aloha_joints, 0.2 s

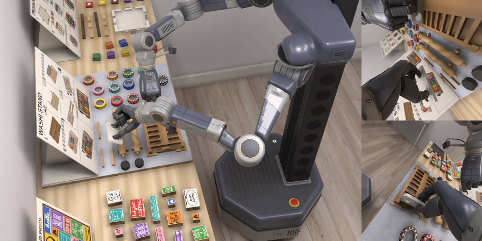R joints 18 67 -73 66 92 -71 -53, 517 21 68, -2 1 -100, -5 100 1, 3, tips 15 37 124, 24 54 126, 6 55 125, -10 42 56, -22 42 51. L joints 46 66 -77 80 66 -45 -82, 672 193 128, 79 21 -57, -7 96 25, 23, tips 15 -19 124, 15 -71 125, 6 -44 67, -9 -41 60, -21 -40 55. Torso joints 545. Base. Camera 567 1299 1476, -7 -64 -77, -99 13 -2
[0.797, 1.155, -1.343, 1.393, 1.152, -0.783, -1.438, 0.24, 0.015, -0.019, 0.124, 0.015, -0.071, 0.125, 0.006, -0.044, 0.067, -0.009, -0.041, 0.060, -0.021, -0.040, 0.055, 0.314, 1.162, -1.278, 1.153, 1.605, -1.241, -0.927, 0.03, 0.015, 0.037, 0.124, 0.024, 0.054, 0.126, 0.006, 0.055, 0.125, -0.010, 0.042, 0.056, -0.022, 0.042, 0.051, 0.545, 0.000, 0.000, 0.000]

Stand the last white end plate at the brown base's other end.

[0.924, 1.036, -1.415, 1.646, 0.854, -0.626, -1.411, 0.08, 0.016, -0.040, 0.119, 0.018, -0.051, 0.119, 0.006, -0.044, 0.065, -0.010, -0.041, 0.057, -0.021, -0.041, 0.053, 0.321, 1.158, -1.284, 1.168, 1.593, -1.232, -0.919, 0.00, 0.017, 0.056, 0.117, 0.021, 0.043, 0.122, 0.005, 0.046, 0.121, -0.011, 0.042, 0.056, -0.022, 0.042, 0.051, 0.545, 0.000, 0.000, 0.000]
